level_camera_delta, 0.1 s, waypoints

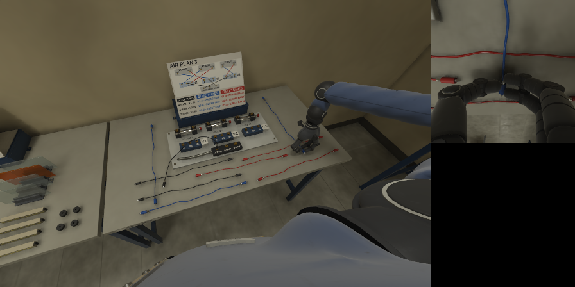R 482 824 561, 10 99 -13, 96 -6 28, 4, tips 0 -15 158, 15 10 159, -15 12 160. Base. Head -16 53. Camera 828, 0 80 59, 100 1 0

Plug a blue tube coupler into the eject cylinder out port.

R491461505503509501496t500512494i500491496m500490495 B500500500 E504500
